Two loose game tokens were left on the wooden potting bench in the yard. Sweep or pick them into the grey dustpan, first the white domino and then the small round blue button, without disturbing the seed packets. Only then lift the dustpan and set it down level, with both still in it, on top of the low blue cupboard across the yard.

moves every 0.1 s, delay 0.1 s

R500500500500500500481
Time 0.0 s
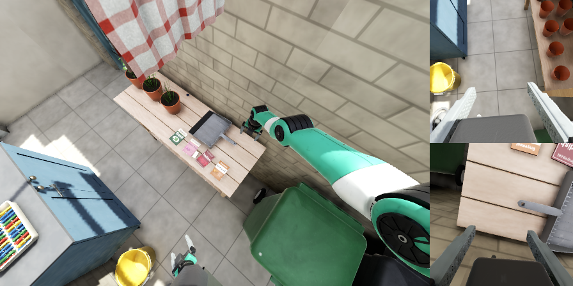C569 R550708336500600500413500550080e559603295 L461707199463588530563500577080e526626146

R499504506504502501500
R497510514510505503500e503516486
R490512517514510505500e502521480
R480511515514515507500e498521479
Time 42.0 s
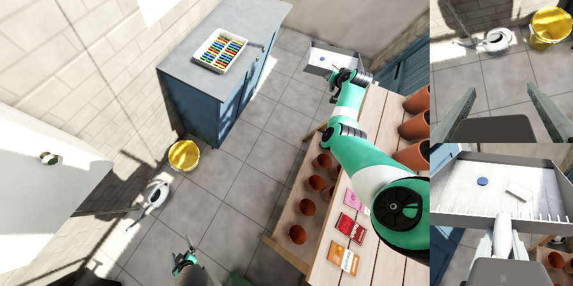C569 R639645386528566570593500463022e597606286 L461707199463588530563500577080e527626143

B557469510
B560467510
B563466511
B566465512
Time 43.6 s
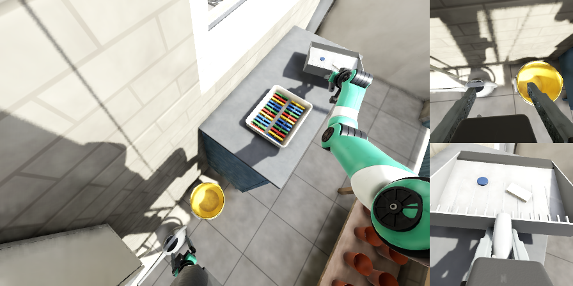C569 R639645386528566570593500463022e597606285 L461707199463588530563500577080e527626143

B534482506
B528485505
B522488504
B516491503
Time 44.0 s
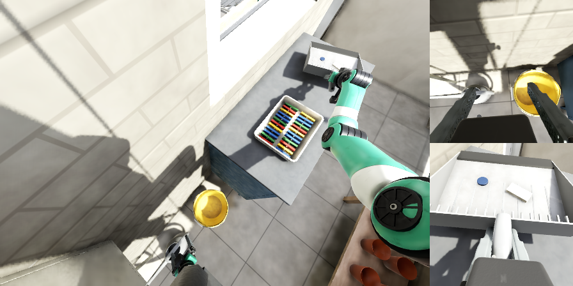C569 R639645386528566570593500463022e596606287 L461707199463588530563500577080e527626144

B509495502
hold
hold
hold
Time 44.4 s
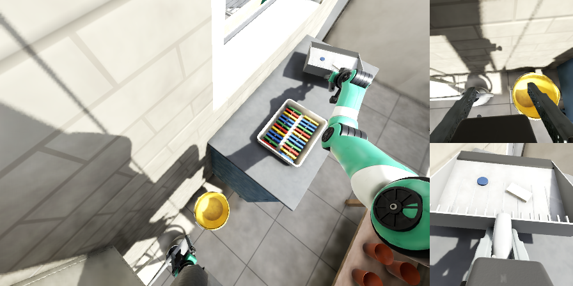C569 R639645386528566570593500463022e595606288 L461707199463588530563500577080e526626146

hold
hold
hold
R509508495500501500500
R516517491498501501500
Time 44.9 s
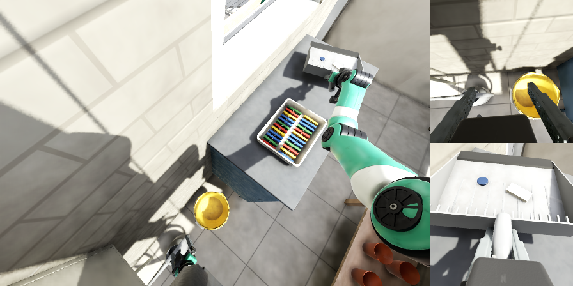C569 R639645386528566570593500463022e595606288 L461707199463588530563500577080e526626146

R517529490496501501500
R511535493495501502500
R504533497
R501526499
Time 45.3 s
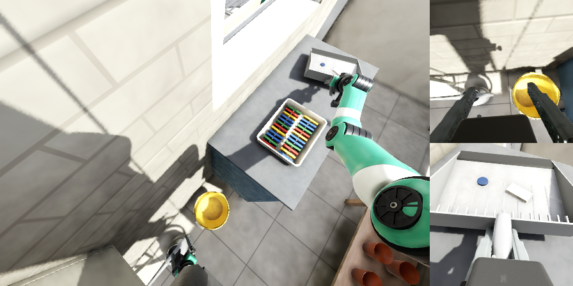C569 R643652384527569567593499463022e598604289 L461707199463588530563500577080e526626146

R501518499
R501512500500500500500
R500507500
R500504500
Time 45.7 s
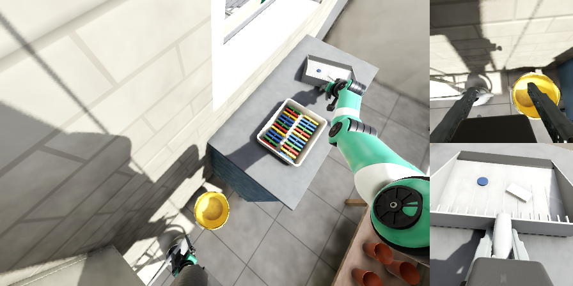C569 R643659383527571565593500462022e599602290 L461707199463588530563500577080e526626146

hold
hold
hold
R500501500499500500530
hold
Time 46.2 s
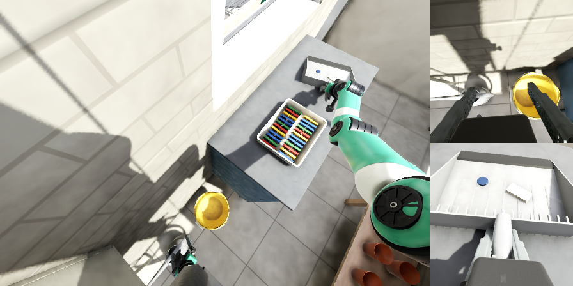C569 R643660383527571565593500462022e599601290 L461707199463588530563500577080e526626146

hold
hold
hold
hold
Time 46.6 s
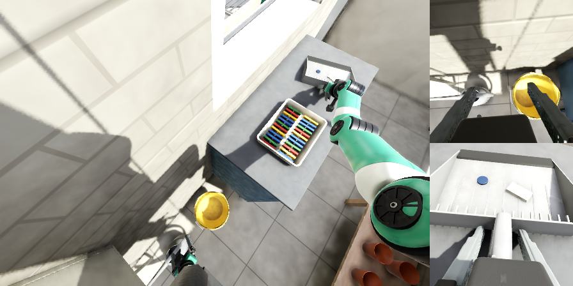C569 R643661383527571565593500462052e599601291 L461707199463588530563500577080e526626146

R500498500501500499500
R499488496504500498500
R496476490507500497500
R493464483510500496528
R490455476514500495500
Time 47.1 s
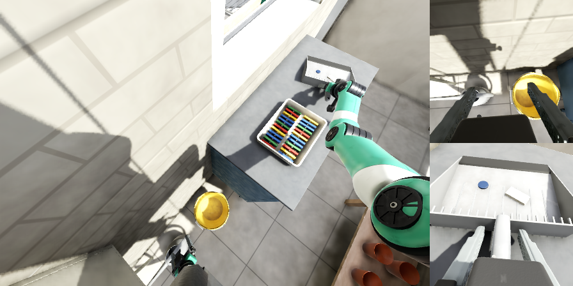C569 R643656382528568568593499462052e598605288 L461707199463588530563500577080e526626146

R488449471517500493500
R486447465521500492500
R485450464520500492500
R489465473515500494500
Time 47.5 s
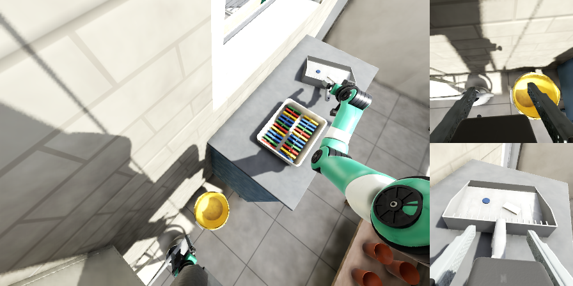C569 R639641373532553579593500462080e591618274 L461707199463588530563500577080e526626146

hold
R498492495
hold
hold
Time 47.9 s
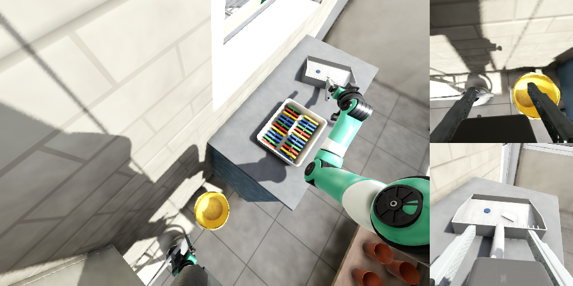C569 R637634368534543583593500462080e587623265 L461707199463588530563500577080e526626146

hold
hold
hold
hold
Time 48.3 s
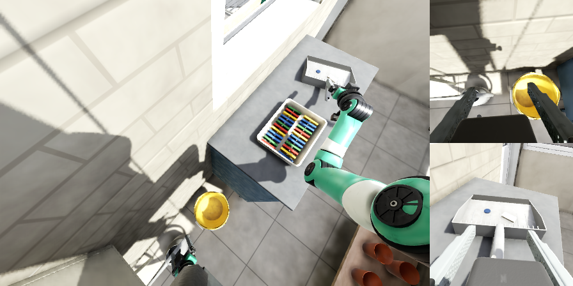C569 R637634368534543583593500462080e587623265 L461707199463588530563500577080e526626146

hold
hold
hold
hold
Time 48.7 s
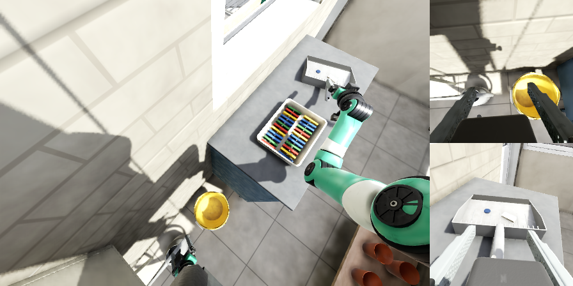C569 R637634368534543583593500462080e587623265 L461707199463588530563500577080e526626146

done
